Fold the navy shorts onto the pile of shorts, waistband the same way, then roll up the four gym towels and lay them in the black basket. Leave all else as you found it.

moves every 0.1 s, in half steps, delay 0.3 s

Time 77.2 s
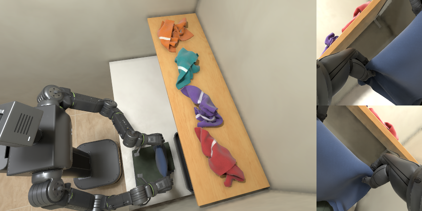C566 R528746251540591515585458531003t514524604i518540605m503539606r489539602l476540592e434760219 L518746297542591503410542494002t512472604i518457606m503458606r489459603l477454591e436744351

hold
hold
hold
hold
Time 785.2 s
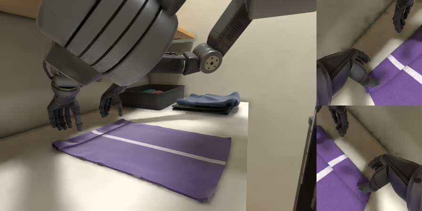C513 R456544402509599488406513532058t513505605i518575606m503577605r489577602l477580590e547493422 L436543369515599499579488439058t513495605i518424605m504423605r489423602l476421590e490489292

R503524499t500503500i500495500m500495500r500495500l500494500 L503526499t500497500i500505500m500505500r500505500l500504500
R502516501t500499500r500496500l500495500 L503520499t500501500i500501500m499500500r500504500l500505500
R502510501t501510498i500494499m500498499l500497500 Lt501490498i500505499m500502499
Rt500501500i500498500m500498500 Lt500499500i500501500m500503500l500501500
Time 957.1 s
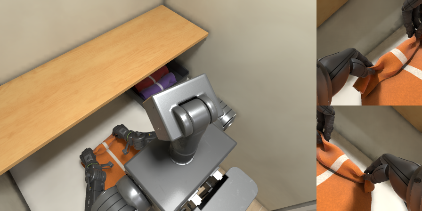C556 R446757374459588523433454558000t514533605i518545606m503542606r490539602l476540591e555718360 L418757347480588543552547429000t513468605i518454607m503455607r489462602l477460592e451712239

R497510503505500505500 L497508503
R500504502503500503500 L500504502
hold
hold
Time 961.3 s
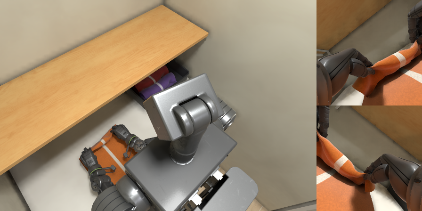C556 R444756377438567541451426546000t514533605i519546607m503542606r490539602l476540591e553719356 L417754348463567565543574448000t513467605i518454607m503455607r489462602l477460592e489719254

R512510486495500495500 L512512486495500497500
R509506490 L509510490495500497500
hold
hold
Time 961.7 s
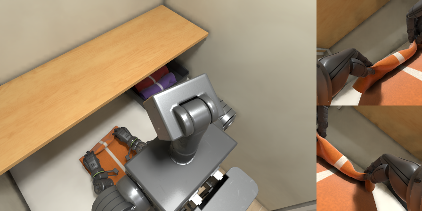C556 R446758374439569540450428547000t514533605i519546607m503542606r490539602l476540591e555719354 L420756345464569564544572447000t513467605i518454607m503455607r489462602l477460592e492718252

R502500499
hold
hold
R502502500499500498500 L500504500498502500500
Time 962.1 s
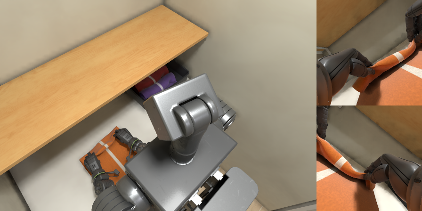C556 R447759372440570539449429548000t514533605i519546606m503542606r490539602l476540591e556720354 L421758343465570562545570445000t513467605i518454607m503455607r489462602l477460592e491718251

R500504500497498495500 L500510502496502499500
R500506500495498495500 L497514503495502497500
R500506502495498495500 L497514503495500497500
R500508502495500495500 L495512505493500494500
R498508501496500493500 L497512505493500494500
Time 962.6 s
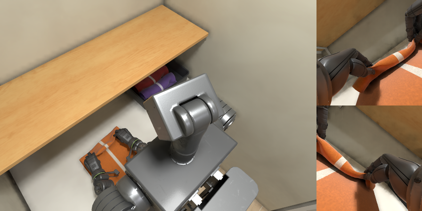C556 R447760372441571538448430549000t514533605i519546606m503542606r490539602l476540591e556720354 L421759344466571562545570444000t513467605i518454607m503455607r489462602l477460592e490718250

hold
L500504502
hold
R502498500
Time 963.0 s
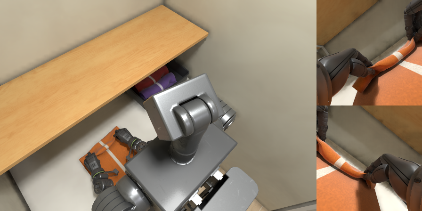C556 R447761373443574536445433550000t514533605i519546606m503542606r490539602l476540591e556720354 L420761344468574559546567442000t513467605i518454607m503455607r489462602l477460592e486719249

hold
hold
R505500497491500487500t504537477i497476488m501490494r499502500l500502501 L502498499487502493500t505460475i497525487m501514492r500498500l499498501
R505500495481498477500t501518491i498493497m501502498r499510501l498509502 L505498497475504483500t502480490i499507497m501501497r500493500l497490501
R509498490474496466500t499492499i499510499m499512500r499517501l499517501 L509498490465504476500t500506498i500490499m500489498r498480501l498480501
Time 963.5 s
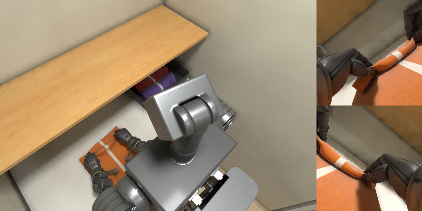C556 R447761373444575536444434551000t514533605i519545606m503542606r490539602l476540591e555720354 L420761345469575558547566441000t513467605i518454607m503455607r489462602l477460592e485719249

R510496486470494463500t498483500i500516500m498515500r500518500l501521500 L513500483461504474500t499516499i499485499m499485499r499479501l500480500
R507496487471494461500t498480500i500518499m498516500r501511499 L513502483458504471500t499519499i499483498m499484499r501485500l501487499
R506496491471494461500t499486500i500511499r501509499 L511502488458504471500t499515500i499490499m499491500r501492499l501494499e350446497
R503498497471496461500t500496500i500503499m500505500l501503499 L508502494456506470500t500505501i500497500l501496499e370450516
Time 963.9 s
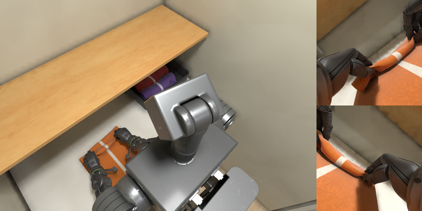C556 R448762372452583529438444555002t514533604i518549607m505547605r489547603l475548593e556720353 L421761345474582551550557434004t514467604i518451607m504451606r489454602l475451593e469716241

R502498499469496461500r500504500 L503500497458506473500m500501500e391456530
R500498498469496461500i500498500 L500498498458506471500t500499500i500501500m500501500
R500496498471494461500i500499500 L500494502459506473500t500499500i500501500
R498490500477494469500 L501490502469506477500
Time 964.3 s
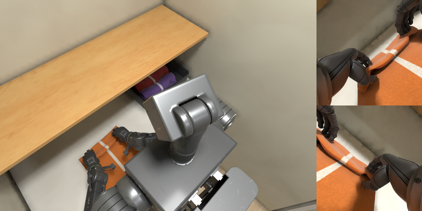C556 R449762371470594514427468561036t512515604i518564605m503562605r490561602l477564592e555719359 L423762342488594532556533424036t513485604i517436605m503437605r489438602l476437592e445708238

R498484501483496479500 L500482506477504484500
R497476505487498486500e475488525 L499474506485502488500
R494468507490498489500e475488525 L496466509488502491500
R488464515490498489500 L488464515488502491500
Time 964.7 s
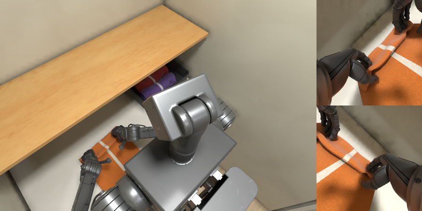C556 R450762370490599498422493562034t512516605i518562605m503562605r490563602l477564592e548717364 L423762342503599510556507418034t513484605i517437605m503438605r489437602l477436592e432703244

R479466524491498487500 L479466526488502491500
R471472532489500485500 L471472534486502490500
R466480535489498485500e442470533 L467480539486502490500
R469486533490498489500e449468537 L470486536487502493500
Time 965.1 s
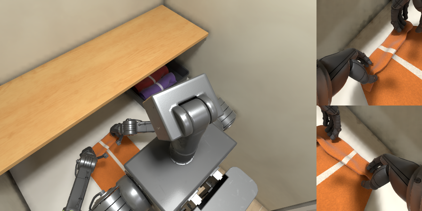C556 R449758371497600491421503561034t512516605i518562605m503562605r490563602l477564592e544715368 L422758342509600502555496417034t513484605i517437605m503438605r489437602l477436592e428701248

R474490528494500492500e460470535 L476490529491500494500
R485492519 L485492517
L494494509498500500500
R500496502500500500500 L500496502
